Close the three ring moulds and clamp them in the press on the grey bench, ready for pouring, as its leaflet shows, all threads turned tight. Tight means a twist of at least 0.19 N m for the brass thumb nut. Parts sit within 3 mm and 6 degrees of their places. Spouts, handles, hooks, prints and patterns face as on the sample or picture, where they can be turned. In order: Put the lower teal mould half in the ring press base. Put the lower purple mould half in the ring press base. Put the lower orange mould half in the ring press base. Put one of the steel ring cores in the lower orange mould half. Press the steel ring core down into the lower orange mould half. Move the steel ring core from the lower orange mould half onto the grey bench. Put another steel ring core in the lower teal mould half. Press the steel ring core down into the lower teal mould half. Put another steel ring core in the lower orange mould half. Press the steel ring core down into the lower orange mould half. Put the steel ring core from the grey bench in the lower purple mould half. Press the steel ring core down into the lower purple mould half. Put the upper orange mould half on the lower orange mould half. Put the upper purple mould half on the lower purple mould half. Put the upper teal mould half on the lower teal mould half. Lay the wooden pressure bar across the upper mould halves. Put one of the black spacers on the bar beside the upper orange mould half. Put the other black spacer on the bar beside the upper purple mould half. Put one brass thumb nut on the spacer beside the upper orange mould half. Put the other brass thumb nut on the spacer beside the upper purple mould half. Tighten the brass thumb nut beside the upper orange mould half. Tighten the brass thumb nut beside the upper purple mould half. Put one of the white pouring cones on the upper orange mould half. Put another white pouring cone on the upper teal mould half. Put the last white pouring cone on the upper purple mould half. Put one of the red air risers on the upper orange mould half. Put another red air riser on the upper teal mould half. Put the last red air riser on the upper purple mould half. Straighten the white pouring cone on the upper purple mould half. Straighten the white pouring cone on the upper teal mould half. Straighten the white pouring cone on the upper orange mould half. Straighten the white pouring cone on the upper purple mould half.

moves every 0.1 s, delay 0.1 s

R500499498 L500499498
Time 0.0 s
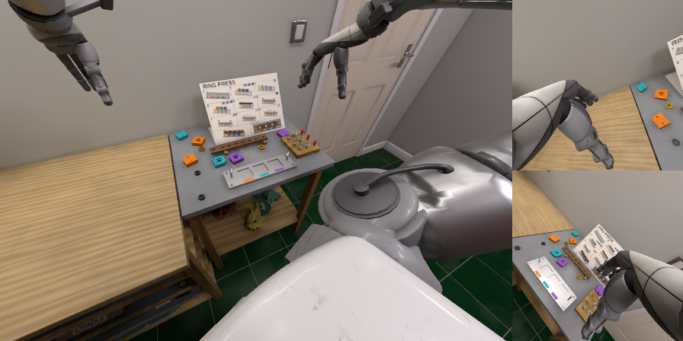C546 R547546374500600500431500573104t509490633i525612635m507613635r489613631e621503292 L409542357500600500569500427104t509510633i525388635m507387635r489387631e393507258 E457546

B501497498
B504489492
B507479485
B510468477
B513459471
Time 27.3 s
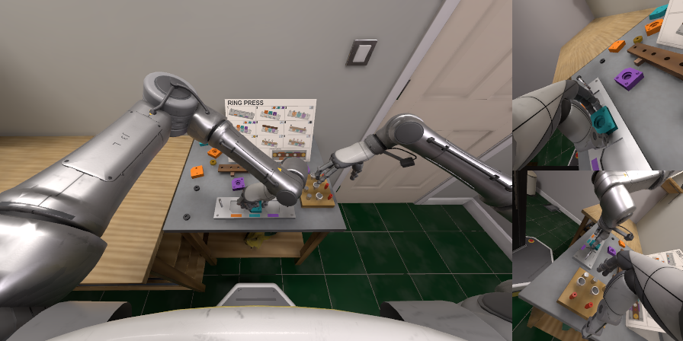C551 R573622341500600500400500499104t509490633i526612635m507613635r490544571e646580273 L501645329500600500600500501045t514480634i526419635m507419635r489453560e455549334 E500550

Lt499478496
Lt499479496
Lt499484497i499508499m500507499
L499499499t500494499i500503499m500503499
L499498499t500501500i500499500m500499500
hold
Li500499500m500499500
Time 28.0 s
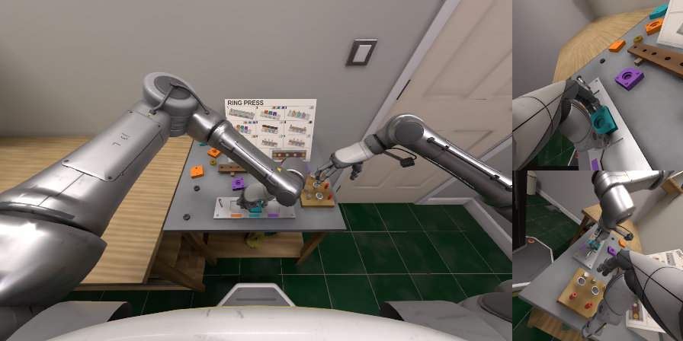C551 R573622341500600500400500499104t509490633i526612635m507613635r490544571e646580273 L501645328500600500600500501048t513482634i526418635m507418635r489453560e455549334 E500550

Lt500499500i500499500m500499500
L499497499t500502500i500497500m500497500
L499489499500498500500t499506500i500494500m500493500r500501503
L499481499499496500500t500503500i500498500m500497500r500502505
L498475500499490500500t499503500i500496500m500496500r501503507
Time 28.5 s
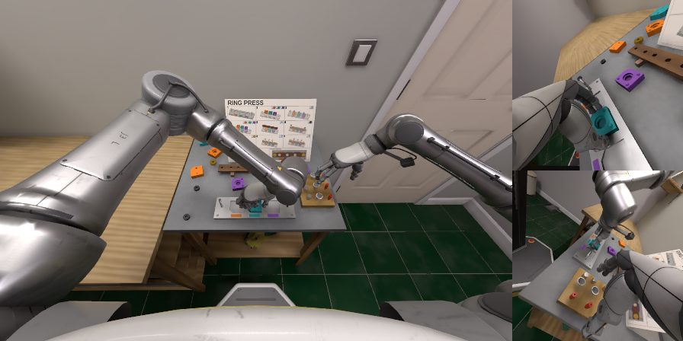C551 R573622341500600500400500499104t509490633i526612635m507613635r490544571e646579273 L501643328500600500600500502055t513485634i526414635m507414635r489453561e454547334 E500550

L497471503498484499500m500499500r501502507
L495471506497482499500
L492472509497481499500t500501500r500500504
L489475514497481499500
L487479517497482500500e484488499
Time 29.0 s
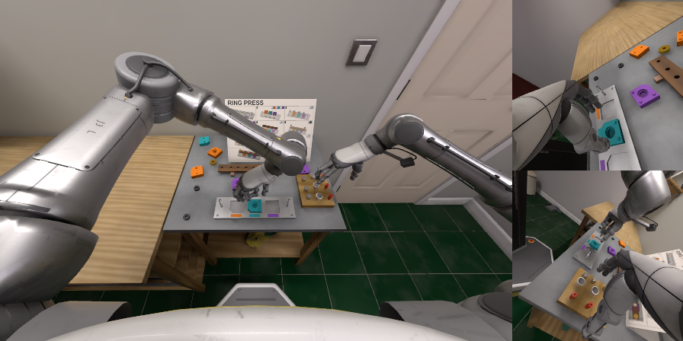C551 R573622341500600500400500499104t509490633i526612635m507613635r490544571e646580273 L499628331502600497596499529061t512488634i526410635m507411635r490456570e447539335 E500550

L485484520498482499500
R498499499t501505501i500496501m500498500 L484488522498482499500
R491501500500499500500t501508501i500492501m500494500 L482492524498482499500
R482502502500498500500t502511501i500489501m500491500 L481496525498481499500
R471504504500498500500t502511500i500489500m500490500 L481498524498481498500
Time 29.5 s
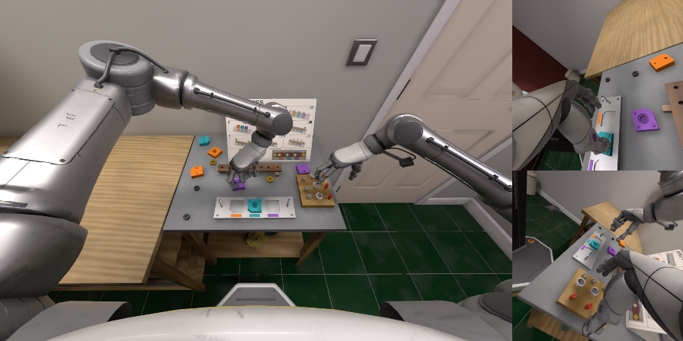C551 R572622341500600500400500499099t509494634i525608636m507611635r490544571e646580274 L491620343505600494580500560062t512488634i526410635m507411635r489456571e436535334 E500550

R462505505500498500500t502511500i500490500m500489500 L482499524499482498500e487504499
R453507506500497500500t502511500i500490499m500489500 L482499524499482498500e489504499
R448508507501497500500t501506500i500496500m500489500 L482499524499482498500e490506499
R446508507501498500500t501504500i500496500m500495500 L481500524499482498500e489507498
R446508507501498500500t500501500i500499500m501500500 L481499524499482498500e490508498
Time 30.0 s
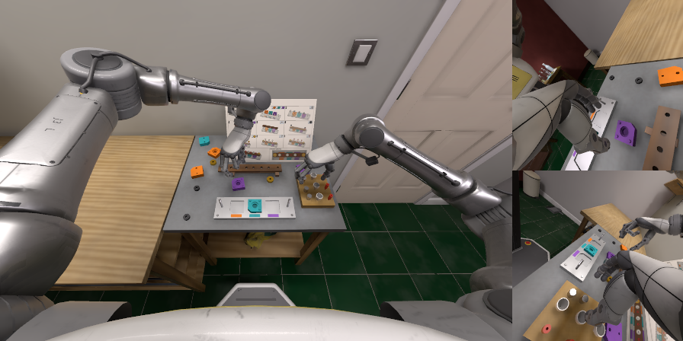C551 R551626345500600500400500494067t512510634i525592635m507594635r490544571e634589287 L482620356511599493554500584062t512488634i526410635m507411635r489456571e428538333 E500550

R446508508501498500500t500509500i500494500m500498500r500500499 L482499524500482497500e491509499
R446509508500498501500t500501500i500499500m500498500r499500500 L482499524500482497500e493508499
R446509507500497501500t500506500i500497500m500496500 L482499523500482497500e495508500
R445509507t499496500i500501500m500499500 L482500523500482498500e498508500
R446508508501498500500 L482499523500481498500
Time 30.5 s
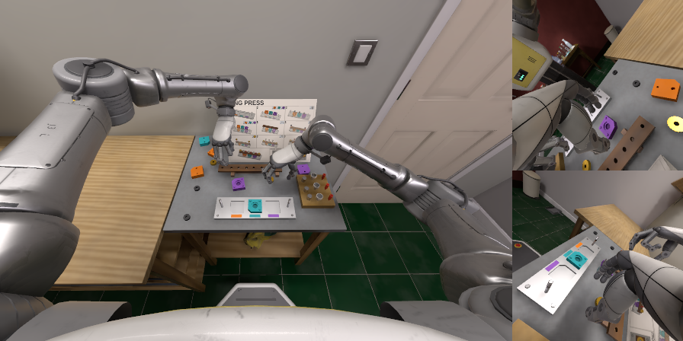C551 R522631349500600499401500489059t513515634i525589635m507590635r489544571e614597303 L473620370518598496522500598062t512488634i526410635m507411635r489456571e423541332 E500550

R447508508501497501500 L482499523500481497500
R448509507501497501500 L482499523501482497500
R450510507 L482499523501482498500
R457511506501498500500 L483500523501482498500
R466511505501498501500 L484502522501482498500
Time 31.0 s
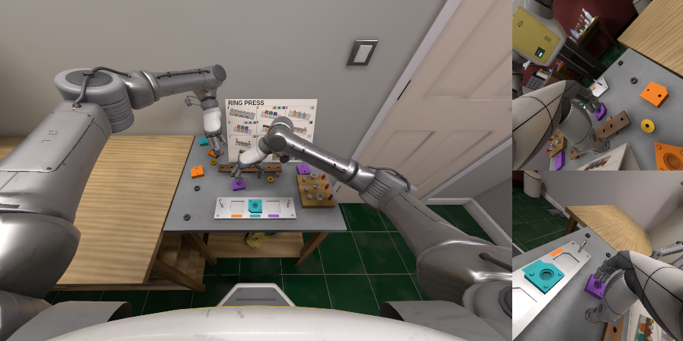C551 R494637353501600499401501485061t512512634i525589635m507590635r489544571e590601314 L464620384522597503487500599062t512488634i526410635m507411635r489456571e422546332 E500550

R480512503501498501500 L484504522502482497500
R492511501 L485507521502482498500
R498507499 L486511519502481498500
L488515516502481498500
L490521513502482498500e515518501
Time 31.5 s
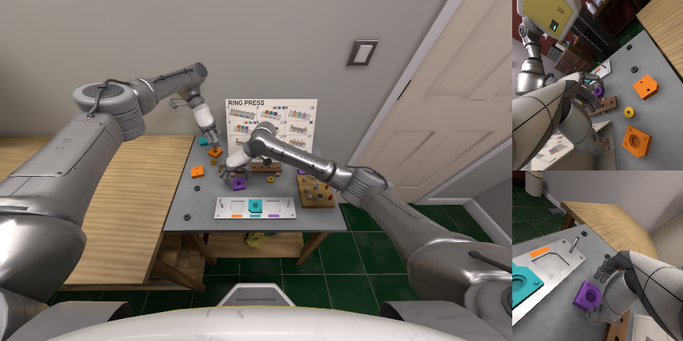C551 R483643355501600500402501482062t512512634i525590635m507590635r489544571e580603316 L455624397524596513454500589062t512488634i526410635m507411635r489456571e424552332 E500550

L492524510502482498500e507516499
L495526505503482499500e486513497
L496526501503481499500
L499522498503481498500
L500517496503483498500e467509489
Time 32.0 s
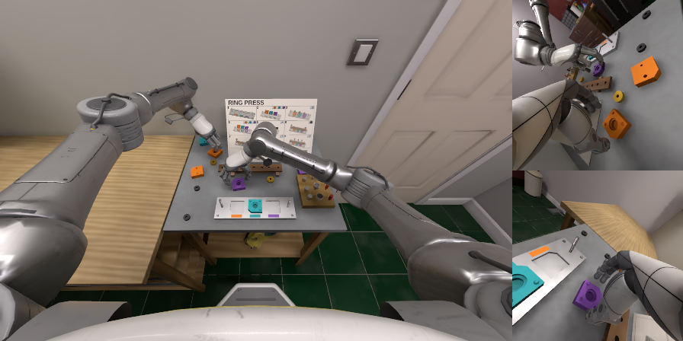C551 R483642355500600500402500482062t512512634i525590635m507590635r489544571e580603316 L450638403521595524426499567062t512488634i526410635m507411635r489456571e419559330 E500550

L501508496502490498500e481508493
Le496505498
hold
L502498498500500500500
hold
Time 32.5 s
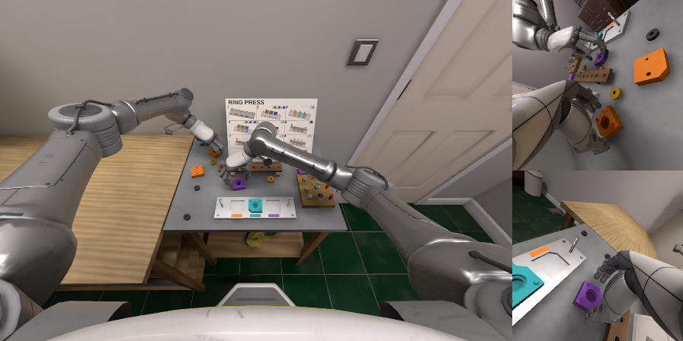C551 R483642355500600500402500482062t512512634i525590635m507590635r489544571e581602316 L450642403519594529416500555062t512488634i526410635m507411635r489456571e409560327 E500550

R500500499
R500505499
R501509499
R502509500
R502506500t500502500i500498500m500498500
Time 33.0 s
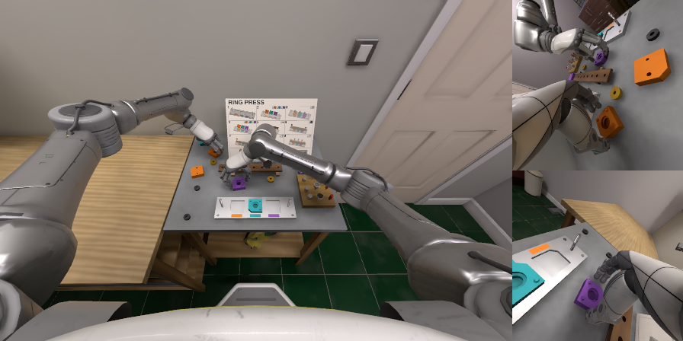C551 R483645355500600500402500482062t512512634i525590635m507590635r489544571e580603316 L450642403519594529416500554062t512488634i526410635m507411635r489456571e409560327 E500550

R501503499t501505500i500495500m500495500
R500501498500499500500
Rt501505500i500495500m500495500
Rt501504500i500495500m500495500
Rt501504500i500495500m500495500
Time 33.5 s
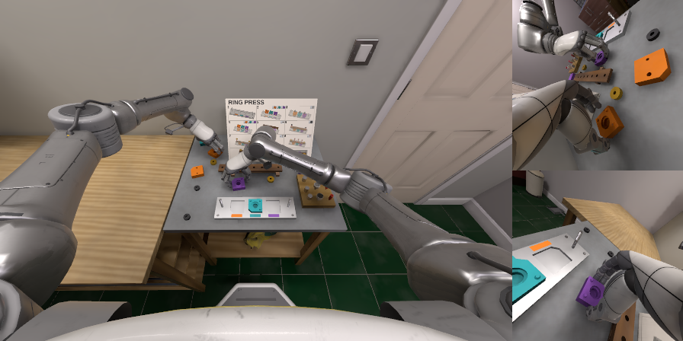C551 R483647355500600500402500481051t513517634i525584635m507584635r489544571e580604315 L450642403519594529416500554062t512488634i526410635m507411635r489456571e409560327 E500550

Rt500501500i500499500m500499500
Rt500509499i500497499m500497499r501500499
R501498499t501518497i499494499m500494498r500500497
R501492499500497500500t502523495i499490498m500491497
R502485498500492500500t501521496r500500497
R504480497500487500500t501521496i499488498m499488497r500500497
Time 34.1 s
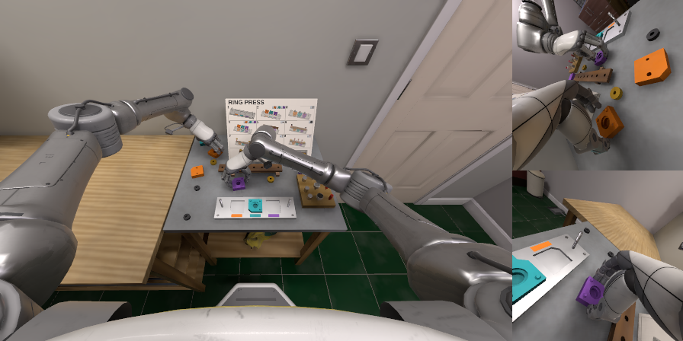C551 R483645355500600500402500479047t514520634i525582635m507582635r489544569e580603316 L450642403519594529416500554062t512488634i526410635m507411635r489456571e409560327 E500550

R507478494500484500500t501520496i499488498r500500497
R511480491500482500500t501520496r500500497
R515484488500481500500t501521496r500501497
R518488486499481500500t501521496r500501497
R520492485499482500500t501521496m500490498r500501497
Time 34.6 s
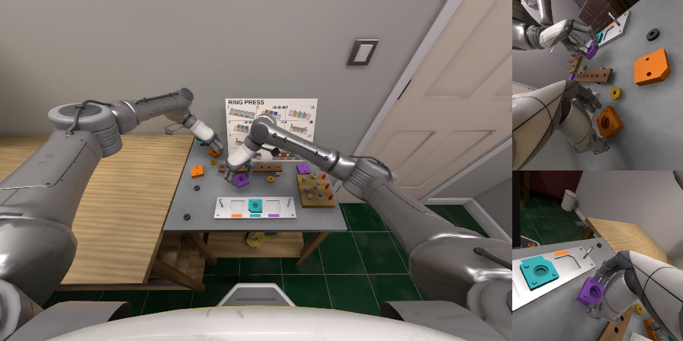C551 R488636352500600501413501451045t514520634i525581635m506581635r489544564e581596320 L450642403519594529416500554062t512488634i526410635m507411635r489456571e409560327 E500550

R520496484500482500500t501521496r500501497
R520498483500481500500t501521496
R520500484499481499500t501521496r500501499
R520501484499482499500t501521496r500501499
R520502484499482499500t501521496
